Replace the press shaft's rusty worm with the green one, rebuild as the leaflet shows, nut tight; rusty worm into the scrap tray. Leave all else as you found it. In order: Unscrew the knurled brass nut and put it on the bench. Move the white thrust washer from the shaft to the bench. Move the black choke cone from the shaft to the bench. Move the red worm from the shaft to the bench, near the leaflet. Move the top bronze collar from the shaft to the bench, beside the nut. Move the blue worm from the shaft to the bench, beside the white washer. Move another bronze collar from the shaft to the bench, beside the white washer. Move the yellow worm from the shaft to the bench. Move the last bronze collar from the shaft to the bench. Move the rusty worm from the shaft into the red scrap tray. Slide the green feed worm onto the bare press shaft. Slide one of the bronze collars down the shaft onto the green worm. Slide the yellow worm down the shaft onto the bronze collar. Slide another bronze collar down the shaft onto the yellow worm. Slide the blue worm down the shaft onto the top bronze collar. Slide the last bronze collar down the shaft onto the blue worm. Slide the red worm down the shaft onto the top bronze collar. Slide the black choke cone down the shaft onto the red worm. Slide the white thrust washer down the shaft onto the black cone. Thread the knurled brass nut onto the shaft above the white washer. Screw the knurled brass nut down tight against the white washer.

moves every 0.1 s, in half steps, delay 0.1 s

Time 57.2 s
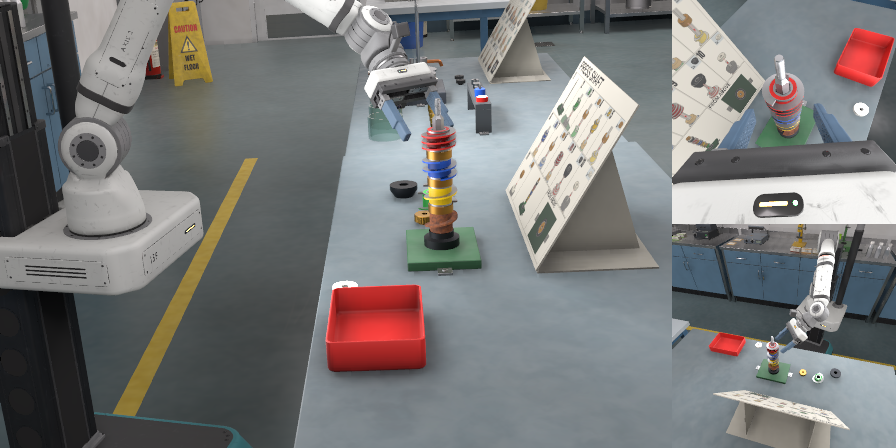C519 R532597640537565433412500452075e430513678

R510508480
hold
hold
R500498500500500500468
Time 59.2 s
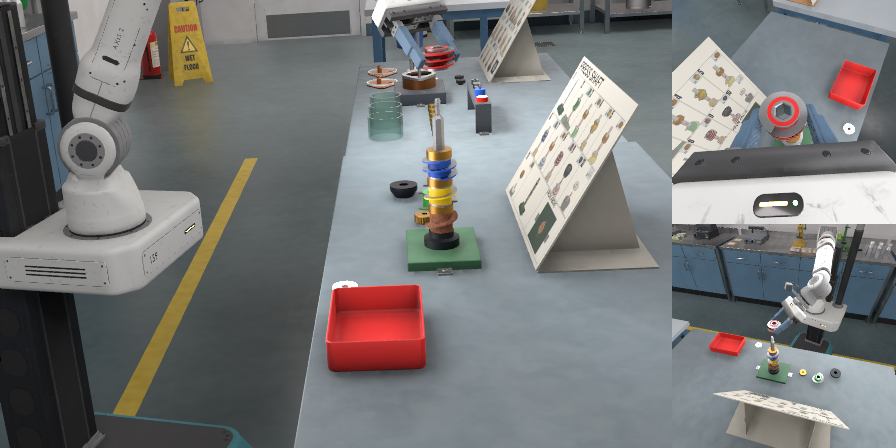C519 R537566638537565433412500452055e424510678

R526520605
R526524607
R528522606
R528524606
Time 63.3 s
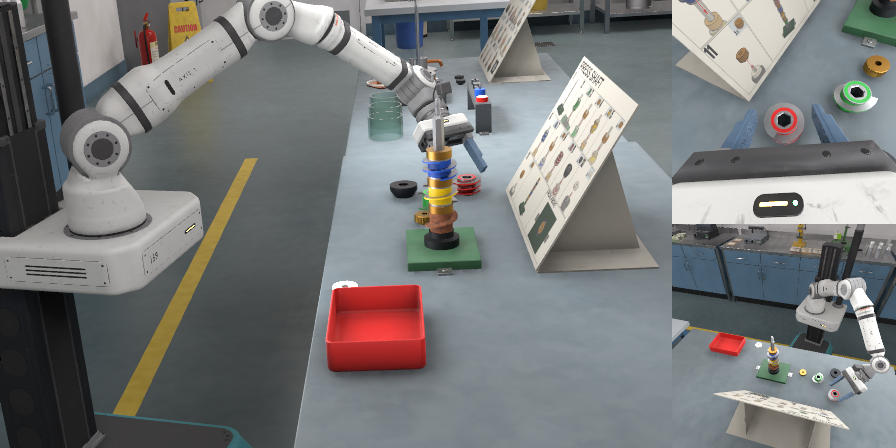C519 R556635711537564433412500452070e461551715

R473410440
R463430420
R458448409
R455460401
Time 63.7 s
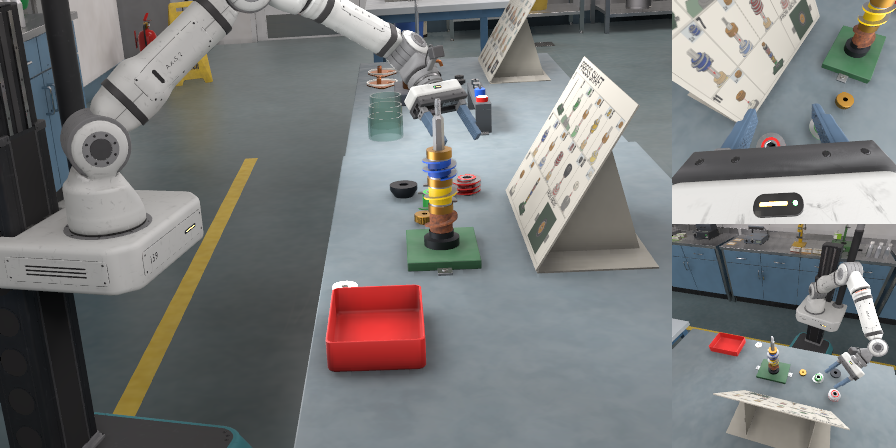C519 R551617700537564433412500452070e453536707

R454464399
R453466400
R453466400
R453466400
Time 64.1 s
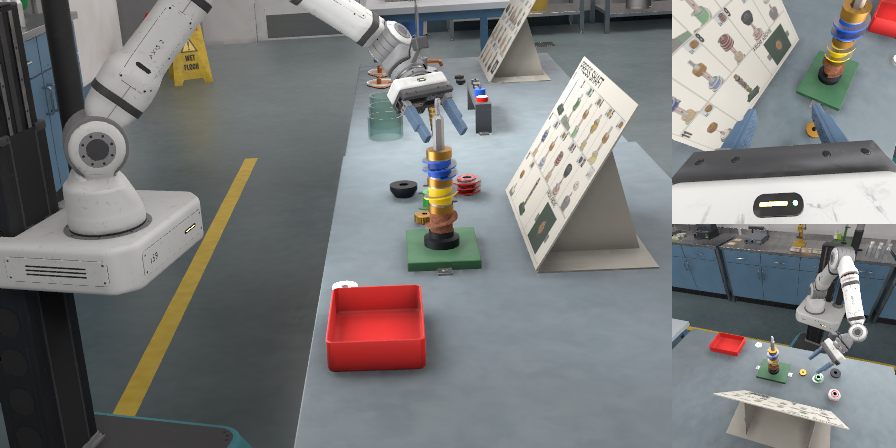C519 R542609680537564433412500452070e443523696

R454464397
R458468396
R464472395
R486488395
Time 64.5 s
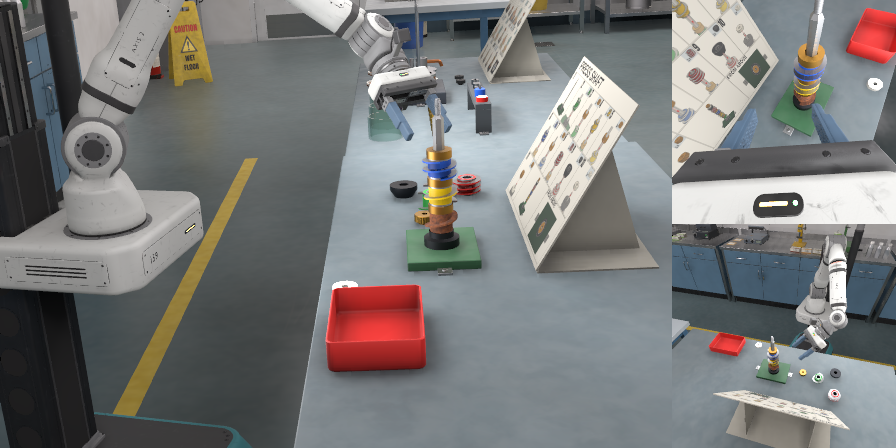C519 R533602658537564433412500452070e432515686

R509502396
R526516409
R530518428
R522512459500500500500
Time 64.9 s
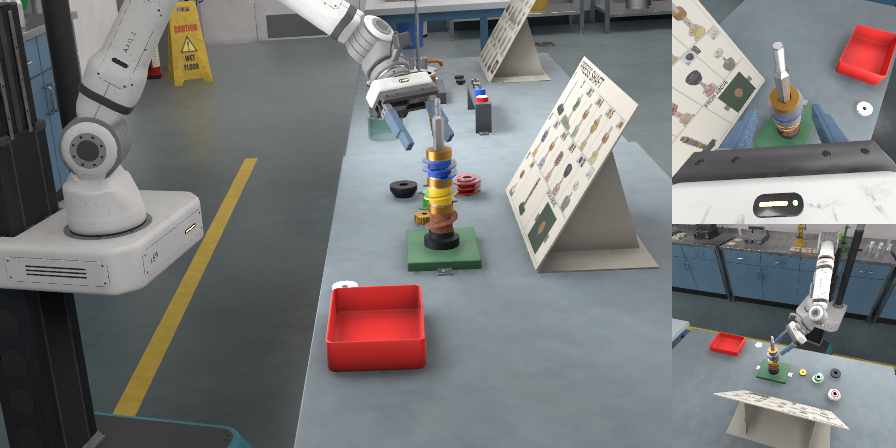C519 R533602637537564433412500452070e432514677

hold
hold
hold
R500500500500500500460
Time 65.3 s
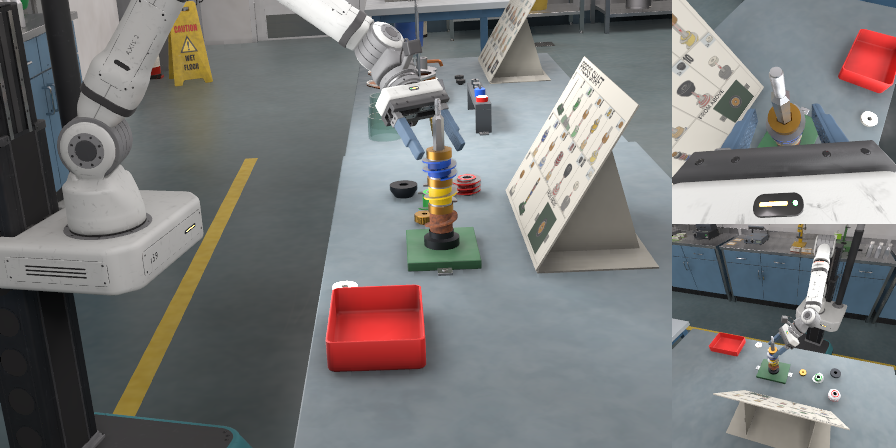C519 R536603632537564433412500452070e435516675

R500500500500500500460
R500500500500500500460
R500500500500500500461
hold
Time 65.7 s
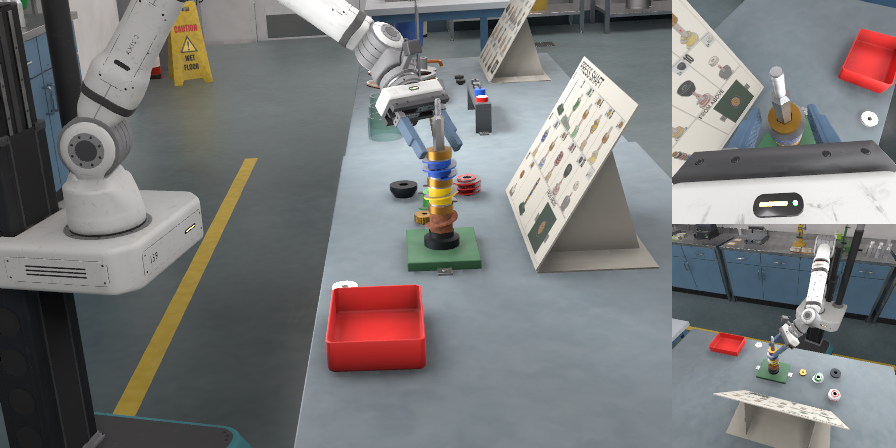C519 R536603632537564433412500452055e435516675

hold
hold
hold
R500494500
R500470500
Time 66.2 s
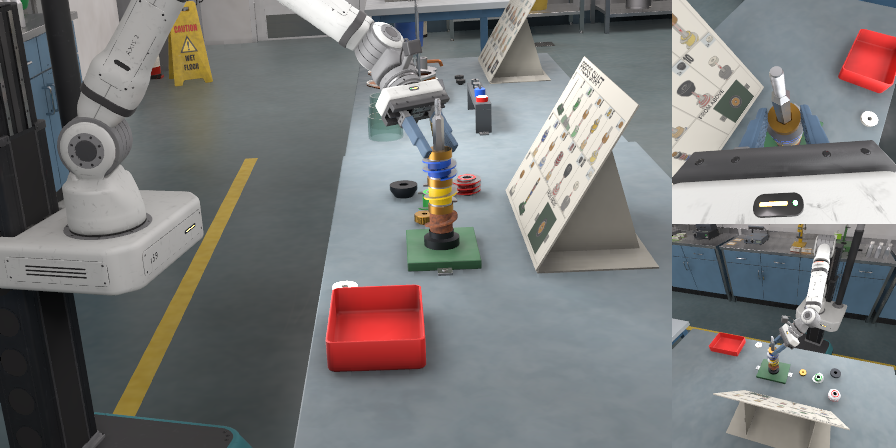C519 R536603632537564433412500452041e435516675

R500436500
R498404502
R500388500
R500382500
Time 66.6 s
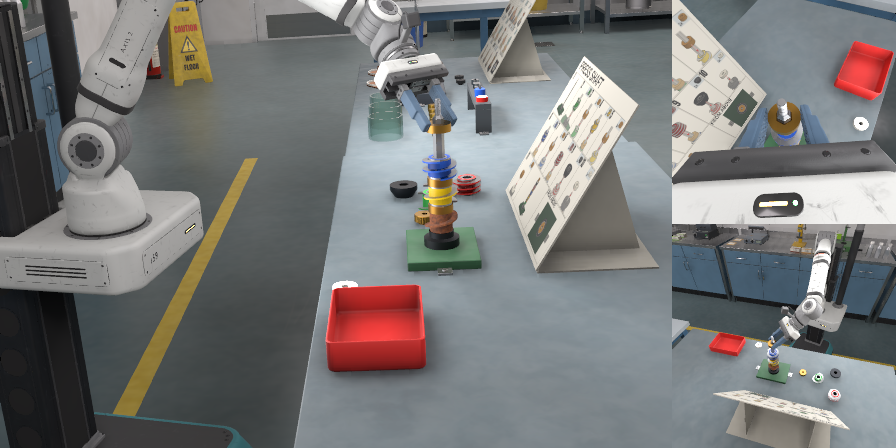C519 R536592632537564433412500452041e430513676

R498382502
R490398520
R478420543
R465464569
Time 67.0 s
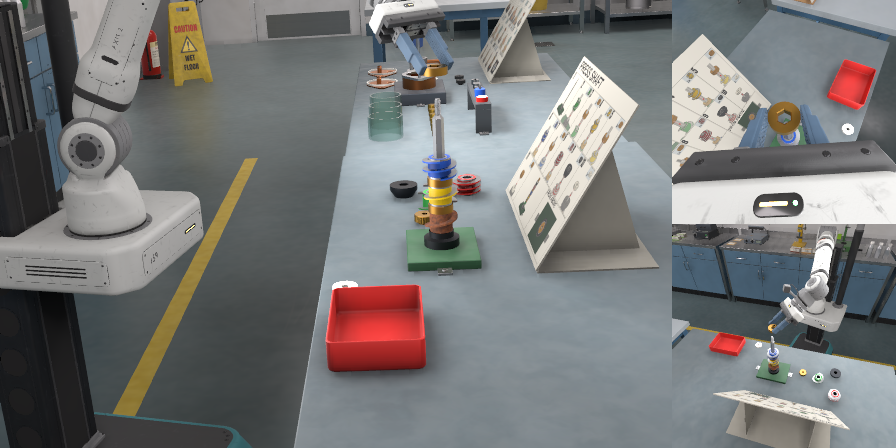C519 R535567635537565433412500452041e423510676

R455506587
R451538596
R451548596
R453556589
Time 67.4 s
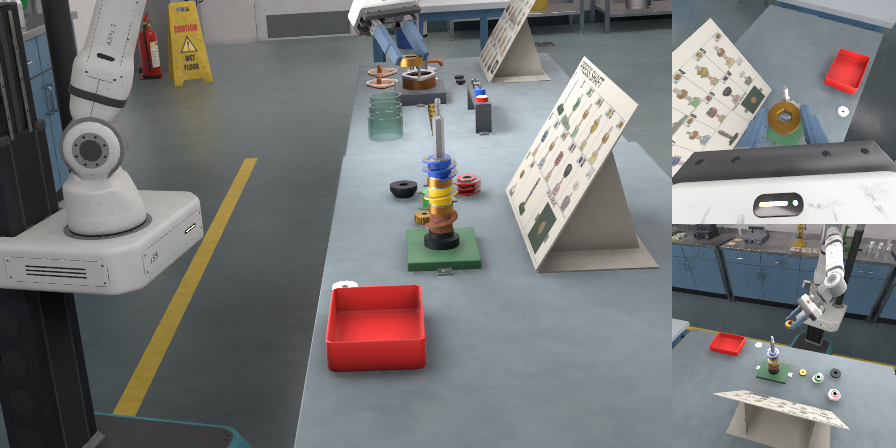C519 R526569653537564433412500452041e415506681

R457566587
R461576580
R464586571
R469596558
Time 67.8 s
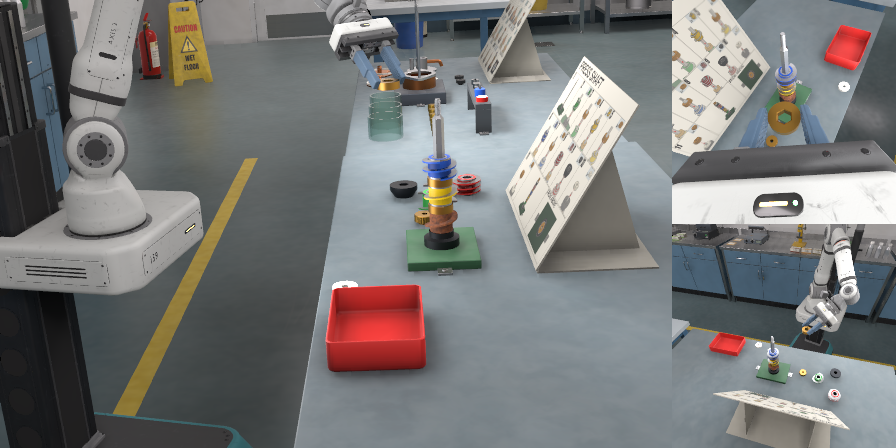C519 R517583670537564433412500452041e413506686

R475602546
R483608534
R489612525
R493616514
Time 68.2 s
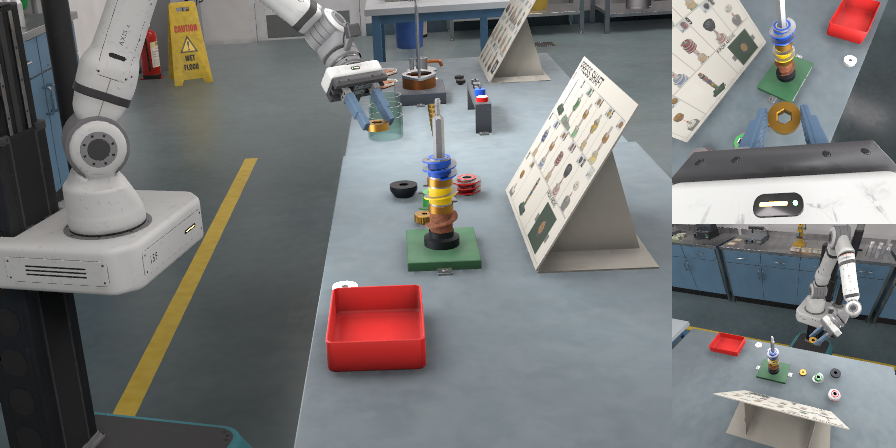C519 R512604678537564433412500452041e419509692

R495616507
R498616502
R500614502
R500602500
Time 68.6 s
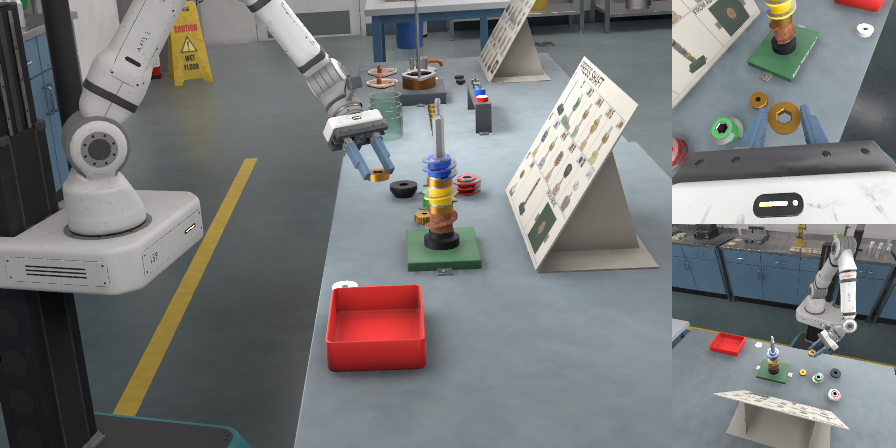C519 R512625680537564433412500452041e433517697

R498586500
R498560500
R500540500
R500520500
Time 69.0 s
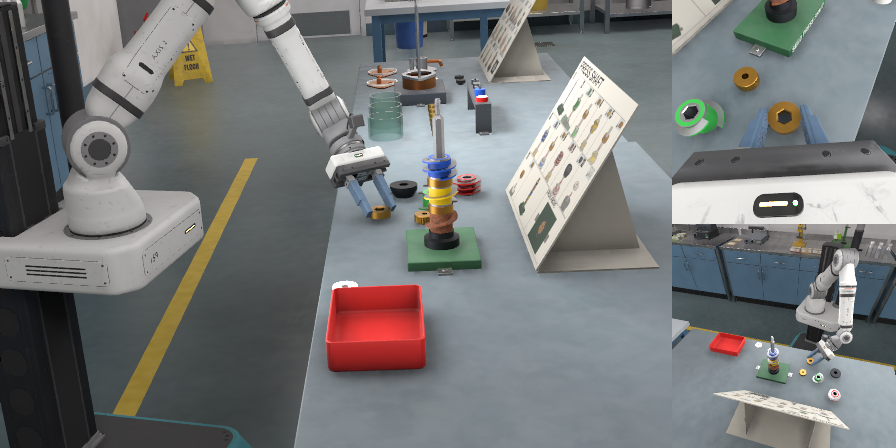C519 R512645680537564433412500452041e444526701

hold
hold
R500500500500500500500
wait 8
R500500500500500500533
hold
hold
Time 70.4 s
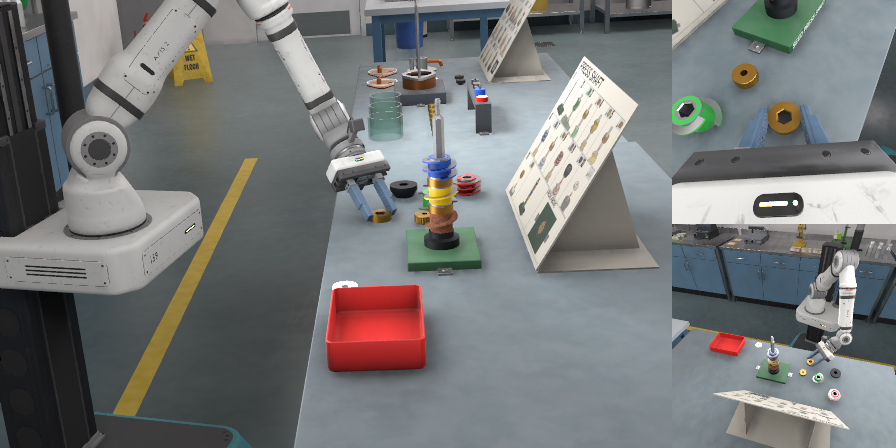C519 R512646680537564433412500452041e446527702

hold
hold
hold
hold
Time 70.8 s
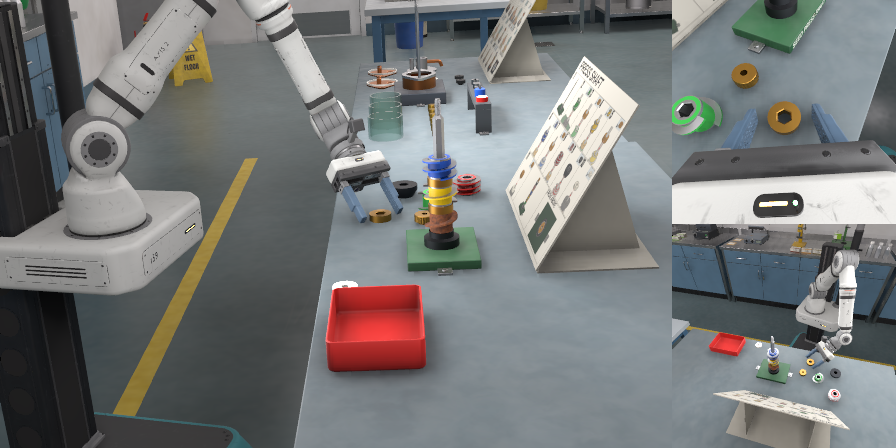C519 R512646680537564433412500452074e446528702

hold
R500484498
R501458496
R507432484
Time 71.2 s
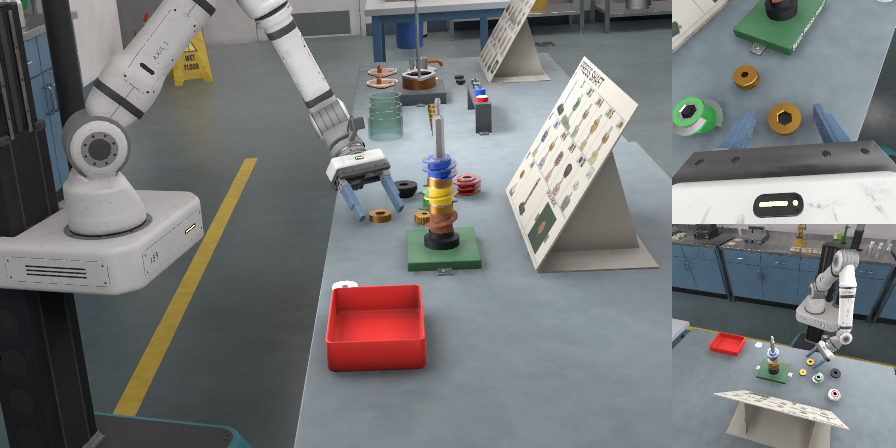C519 R512644680537564433412500452074e445527702

R517416464
R529414443
R534420430
R537428423
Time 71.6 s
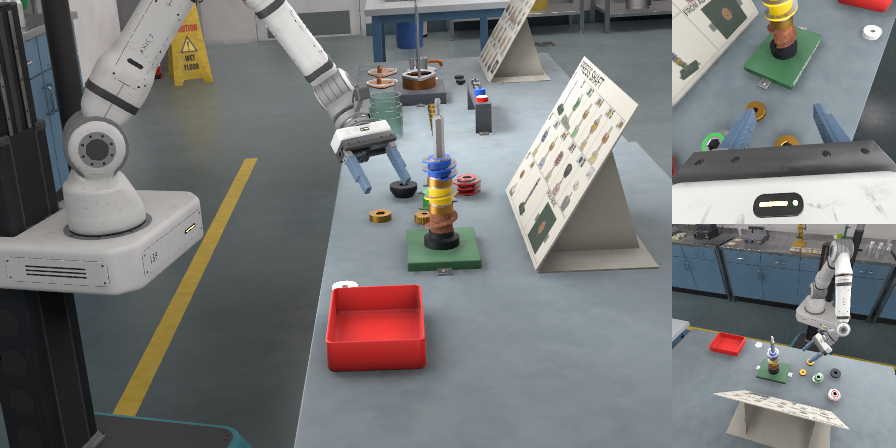C519 R516627671537564433412500452074e437519695

R539428420500500500500
R539430420
R542436418
R545454413
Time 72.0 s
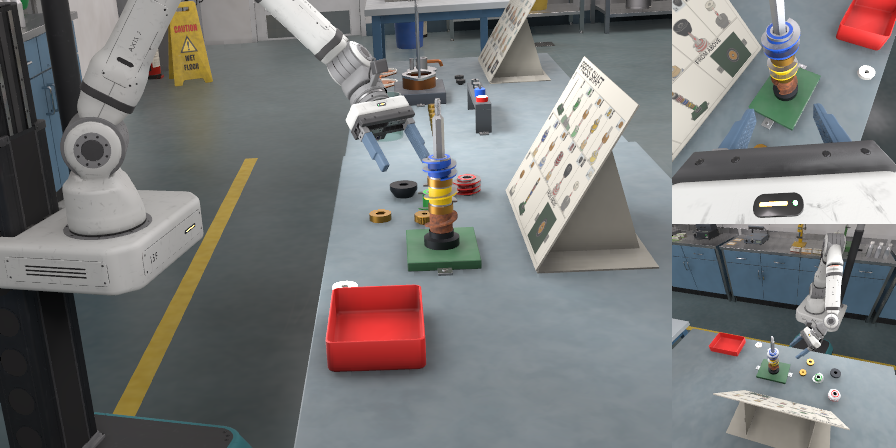C519 R523615657537564433412500452074e432515686

R548478408
R545502413
R540514426
R526514450
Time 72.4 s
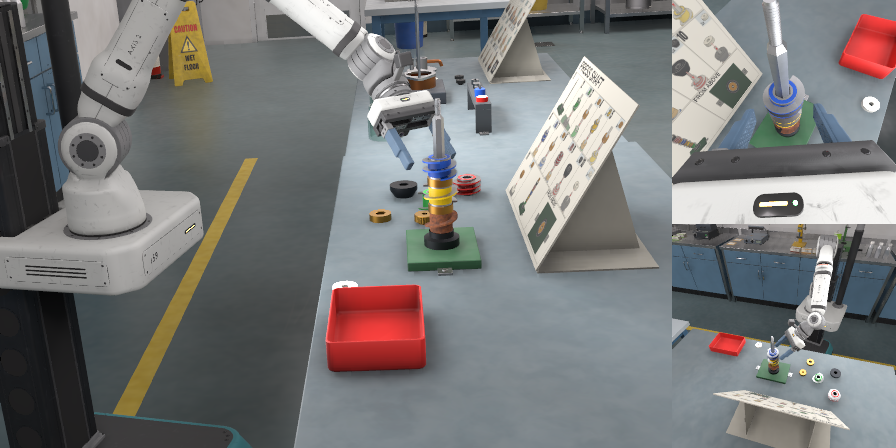C519 R534610637537565433412500452074e435516678

R512508477
hold
hold
R500500500
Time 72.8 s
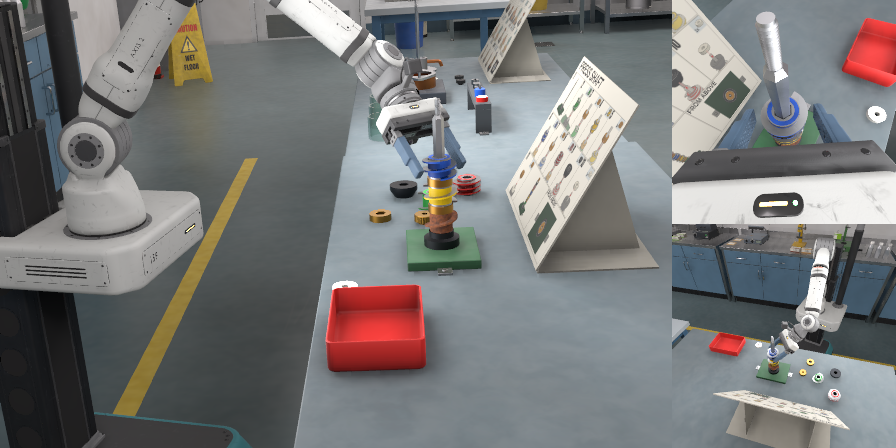C519 R536611632537564433412500452074e439519675

R500500500500500500469
hold
hold
hold
hold
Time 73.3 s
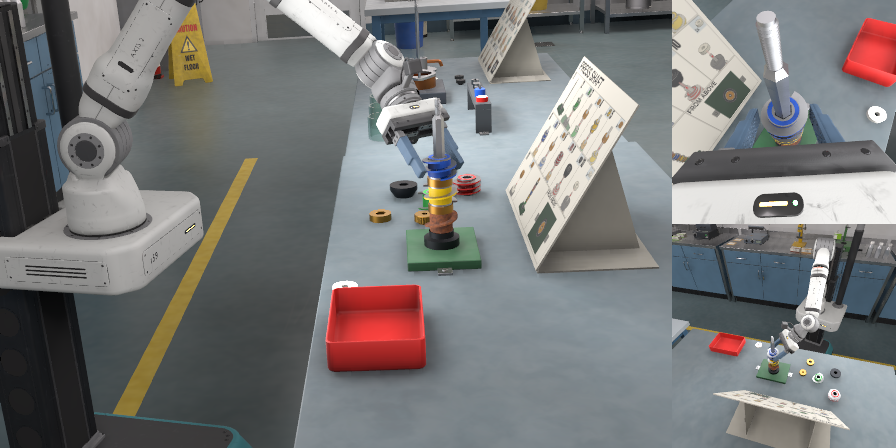C519 R536611632537564433412500452060e439519675

hold
R500482500
R500450500
R500414500
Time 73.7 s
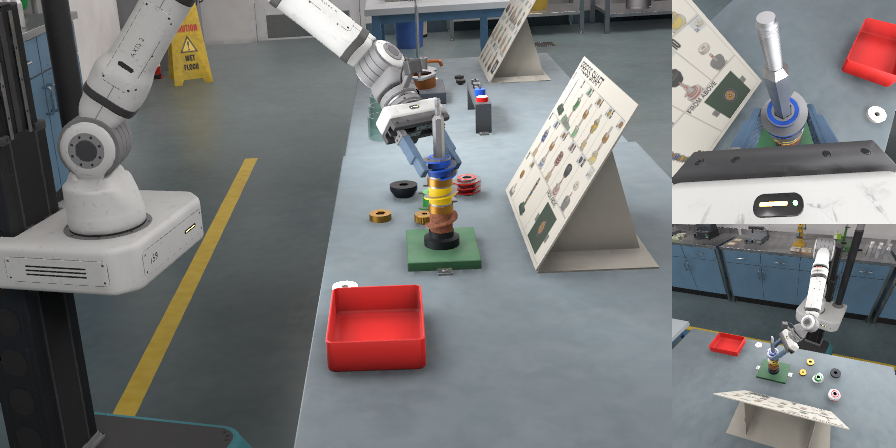C519 R536611632537564433412500452055e438518675

R500392500
R500382500
R500378500
R500380498
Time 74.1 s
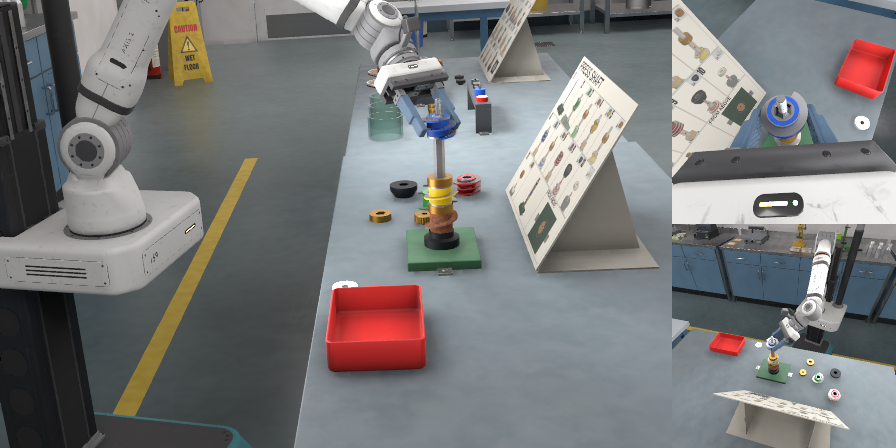C519 R536591632537565433412500452055e430513676

R497384496
R487404476
R468440445
R452484418
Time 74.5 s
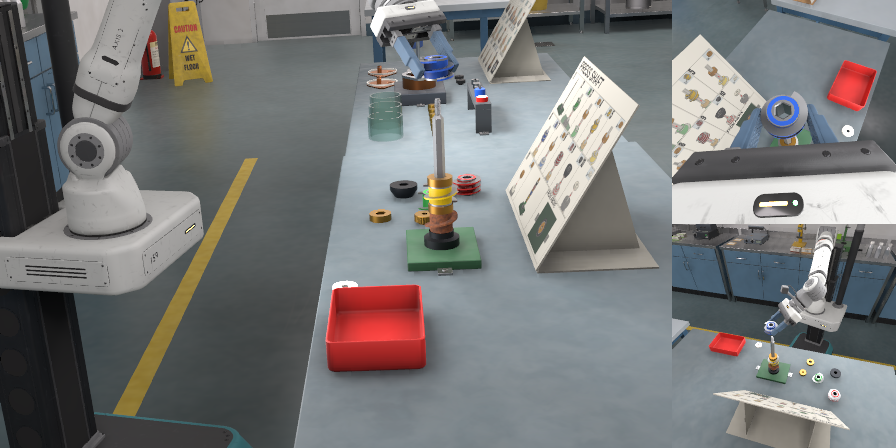C519 R535568631537565433412500452055e422509675

R446518407
R447542411
R450558416
R456570425
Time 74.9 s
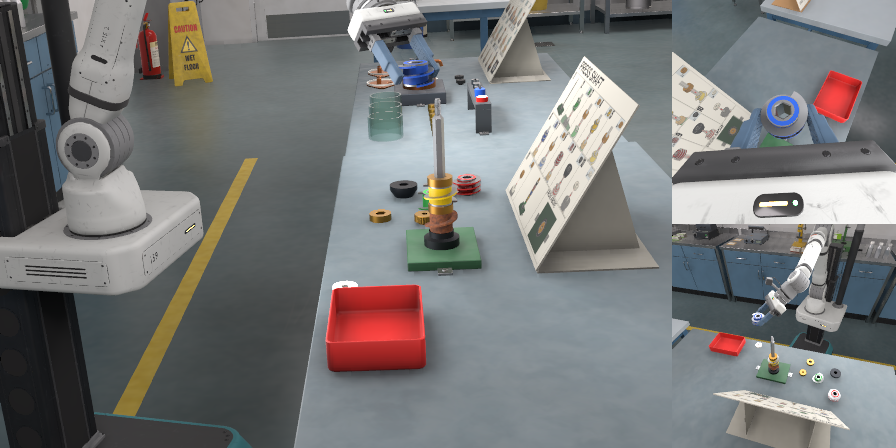C519 R526570613537565433412500452055e415507671

R462582436
R469596449
R476606464
R485610479
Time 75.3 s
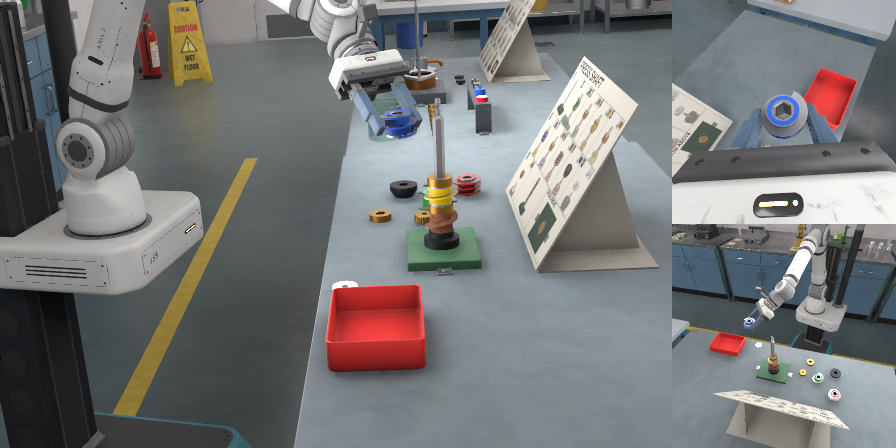C519 R518587599537565433412500452055e417508666

R492612489
R495614497
R498614500
R498614502
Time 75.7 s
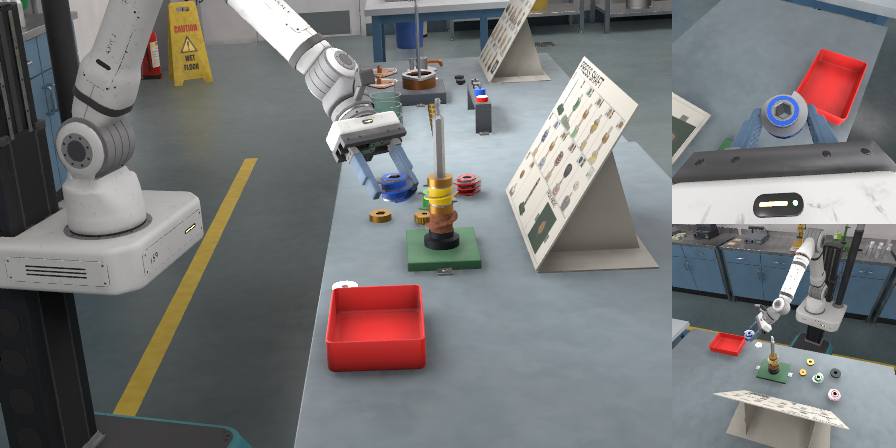C519 R516607595537564433412500452055e426513661

R500614500
R498606500
R498590500
R498568502500500500500
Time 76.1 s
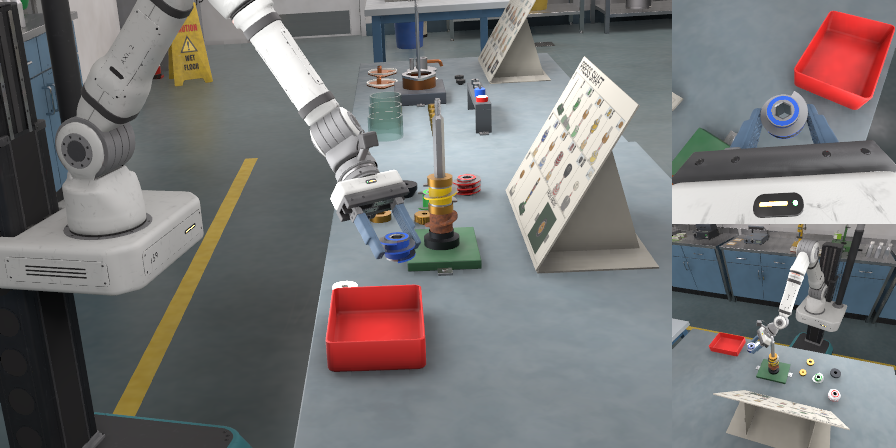C519 R516631595537564433412500452055e440523655

R500548502
R500526500
R498508500
R498502500
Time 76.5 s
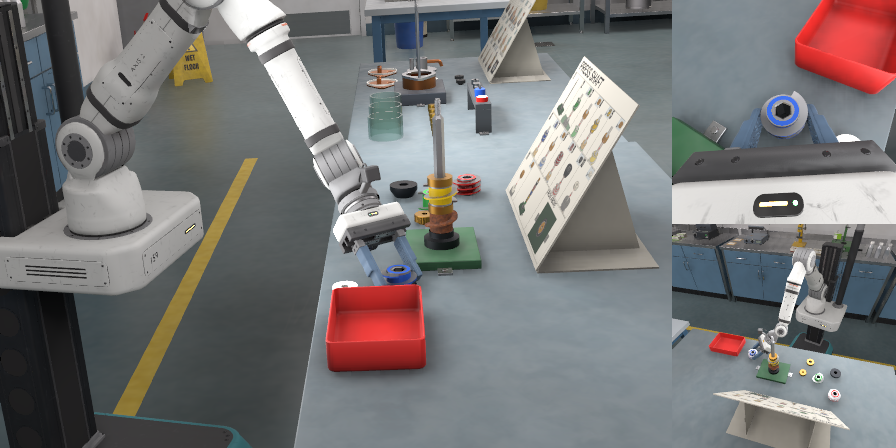C519 R516645596537564433412500452055e446529653

hold
hold
R500498500500500500500
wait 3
R500500500500500500515
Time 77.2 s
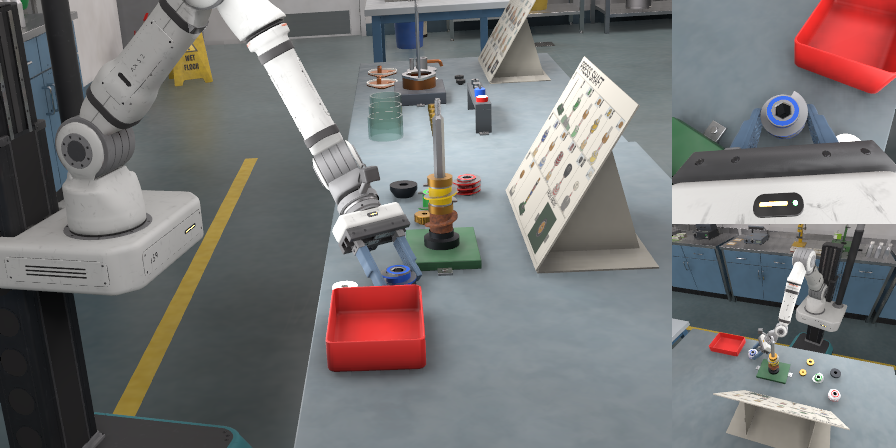C519 R516645596537564433412500452055e446529653

hold
hold
hold
R498488502
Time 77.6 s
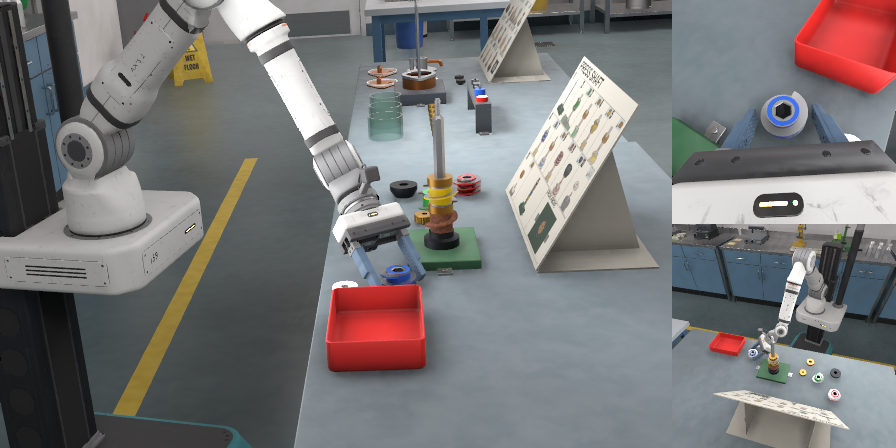C519 R516645596537564433412500452070e446529653

R497462505
R491436516
R478426543
R470434572
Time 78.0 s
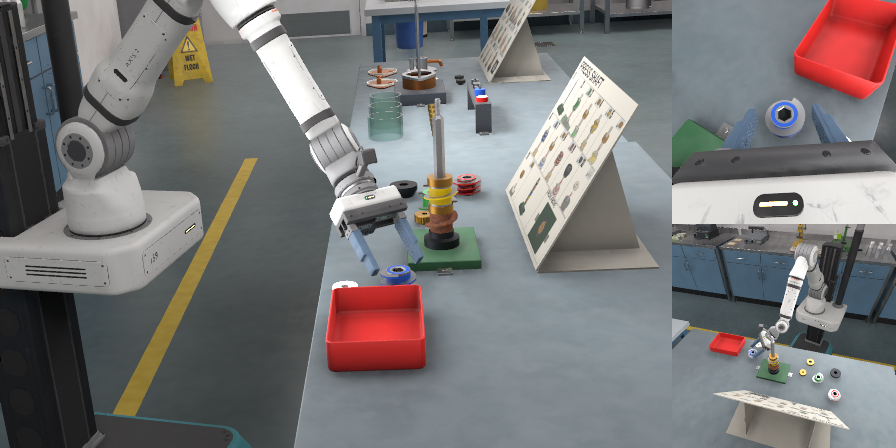C519 R515636598537564433412501452070e442524655

R468444592
R478452599
R496454601
R518454598
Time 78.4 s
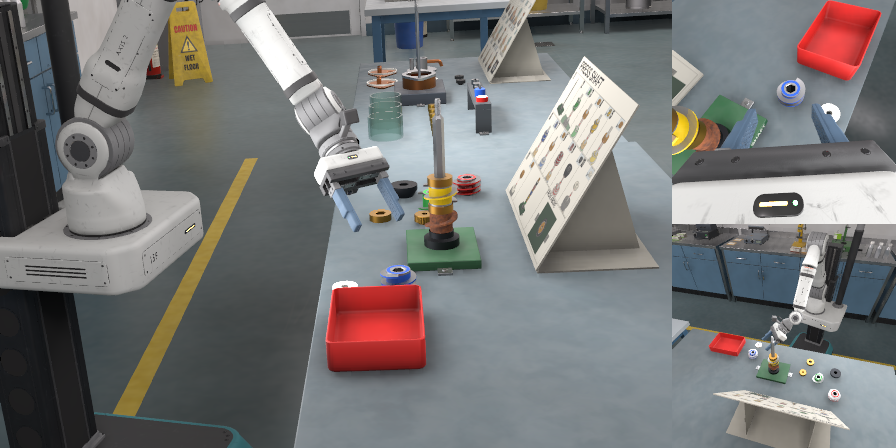C519 R509625616537564433412501452070e431515666

R540456594
R557458588
R568458582
R574466562
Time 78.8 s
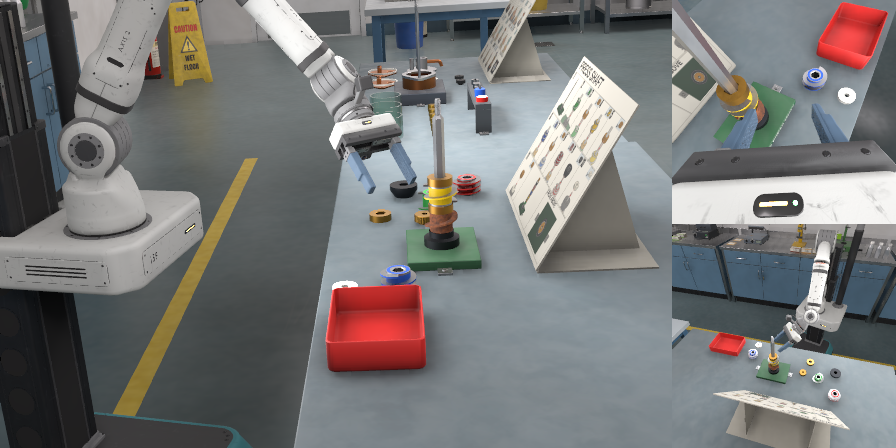C519 R518616636537564433412500452070e428512676

R579482518
R577500476
R558514447
R536514450
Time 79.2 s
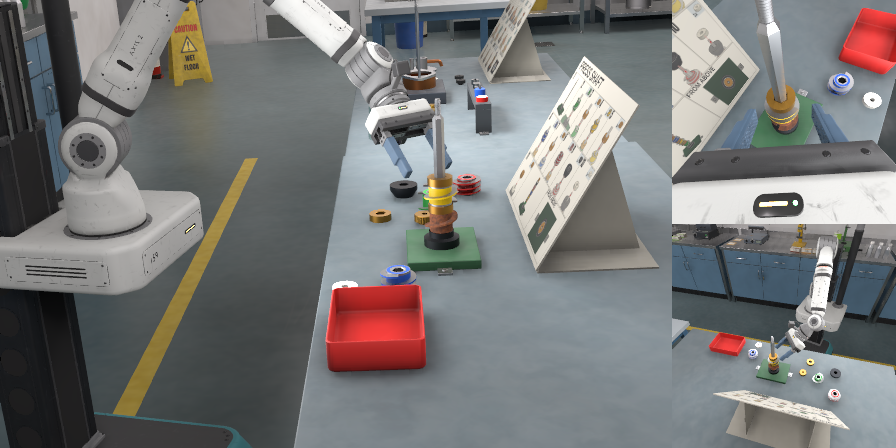C519 R531613639536565433412500452070e436517678

R516508468
hold
hold
R498500500500500500460
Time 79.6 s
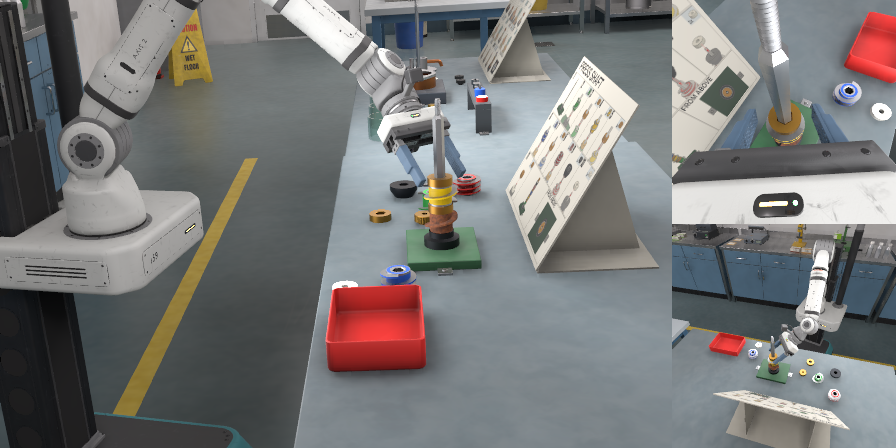C519 R536615632537565433412500452070e440520675

hold
hold
hold
hold
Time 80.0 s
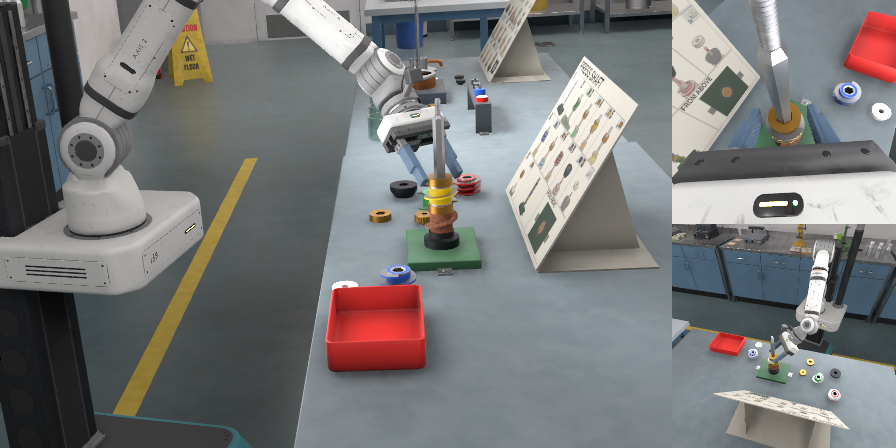C519 R536615632537565433412500452054e440520675

hold
hold
hold
R500496500
R500472500
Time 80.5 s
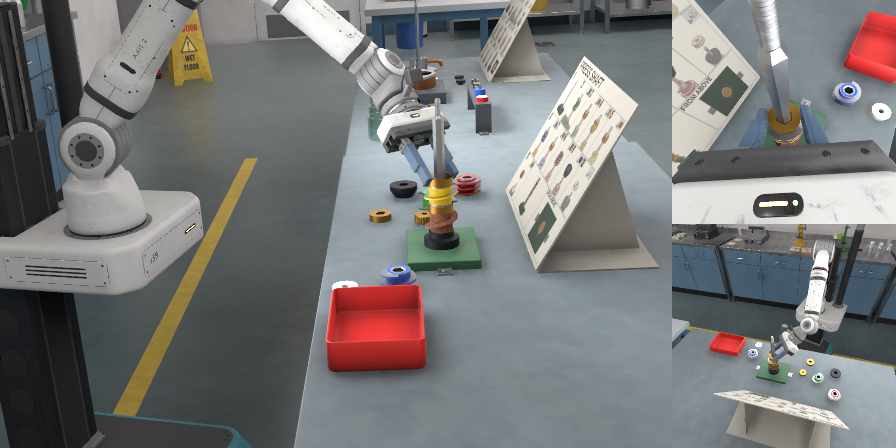C519 R536615632537565433412500452041e440520675

R500438500
R500406500
R500388500
R500382500
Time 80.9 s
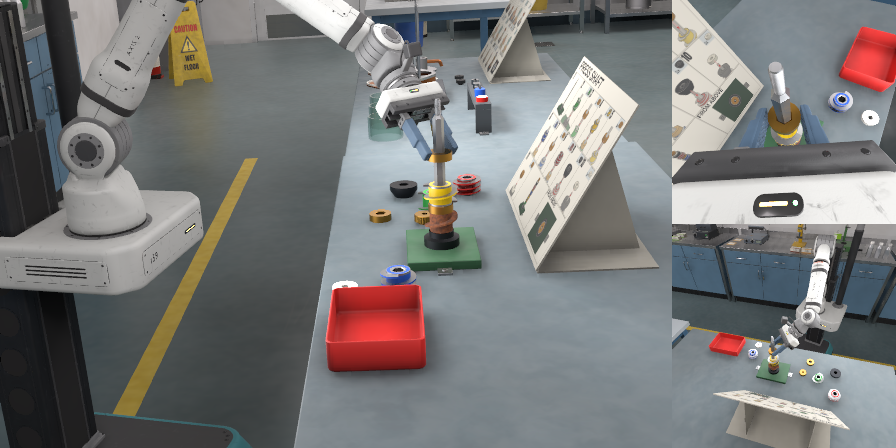C519 R536602632537565433412500452041e435516675

R500380500498500498500
R500380498
R498382498
R476400491
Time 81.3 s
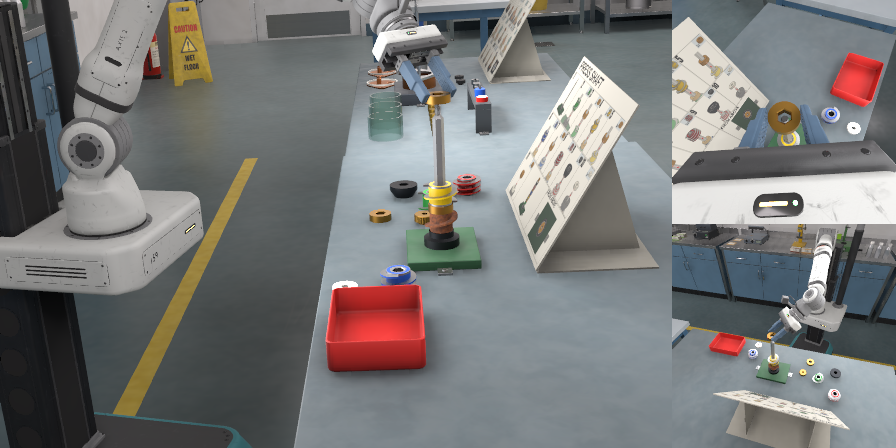C519 R536577632537564433412500452041e426511676

R449428480
R420472470
R405514465
R402548463
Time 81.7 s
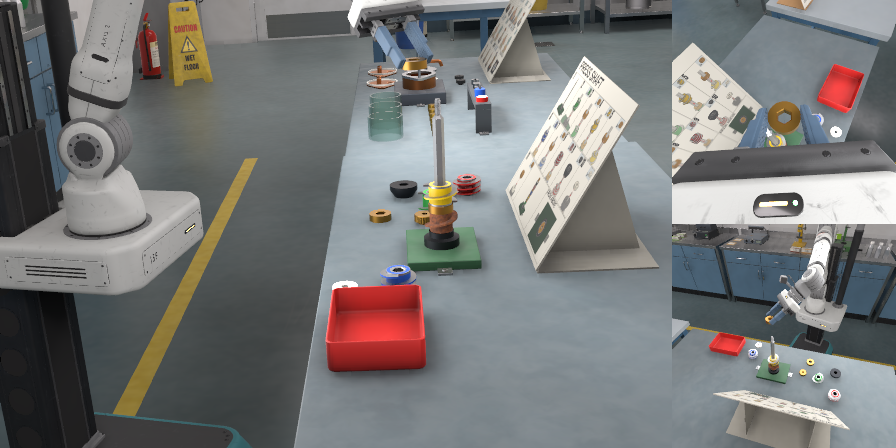C519 R525566628537564433412500452041e414506675

R409564466
R421580472
R432592475
R447602482
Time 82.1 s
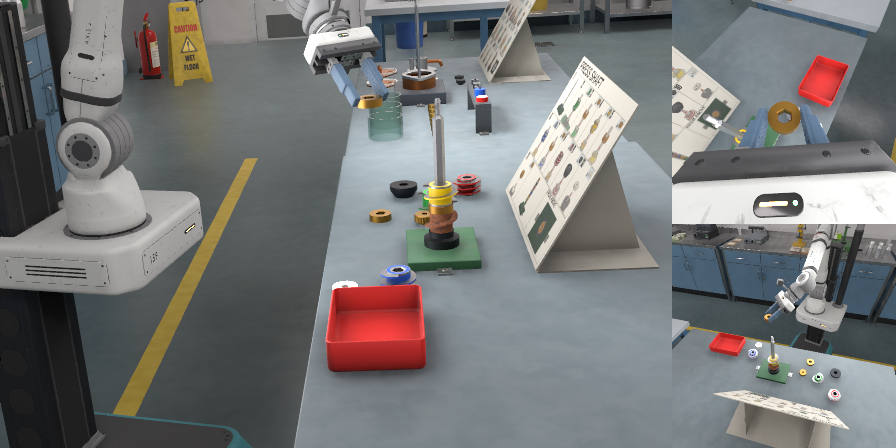C519 R507580621537564433412500452041e402503675

R463610487
R478616492
R489616496
R496616499502500502500
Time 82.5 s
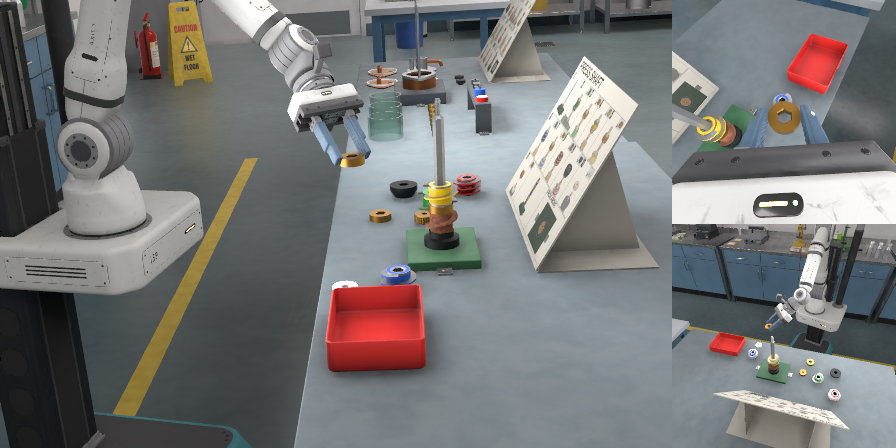C519 R500603618537564433412500452041e407504673

R498618502
R498618500
R498616500
R500604500
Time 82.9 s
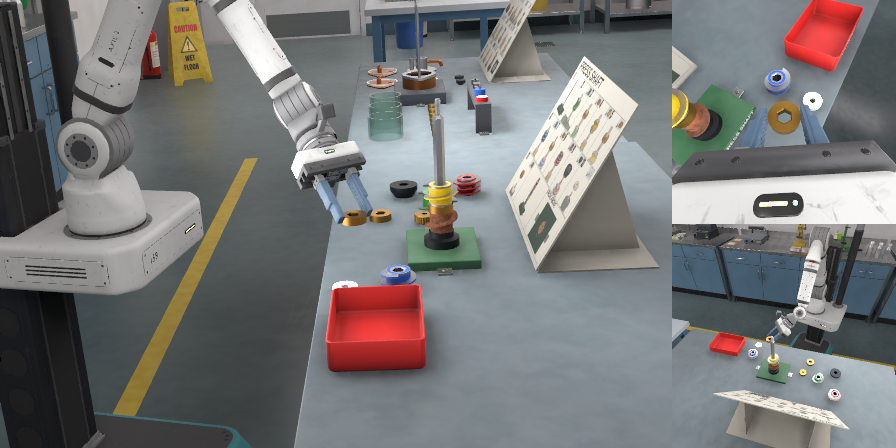C519 R500627618537565433412500452041e424511669

R500590502
R500566502
R498544500
R498520500
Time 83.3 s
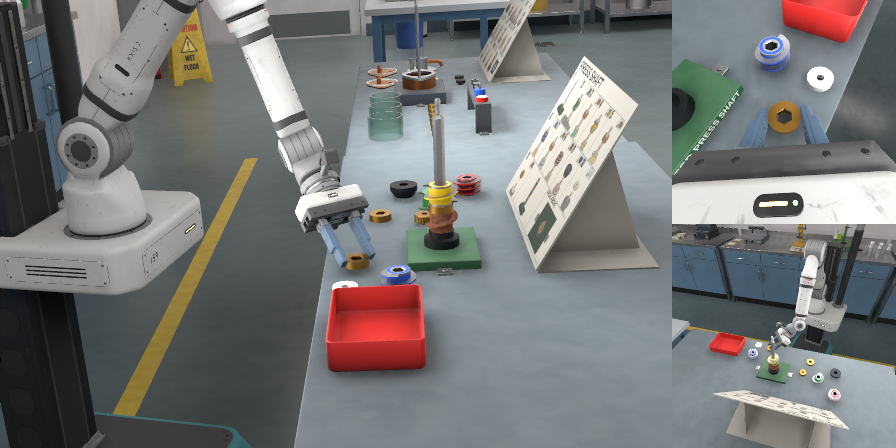C519 R500644618537564433412500452041e440520665

R498506500
hold
hold
R500500500500500500500
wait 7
R500500500500500500533
hold
hold
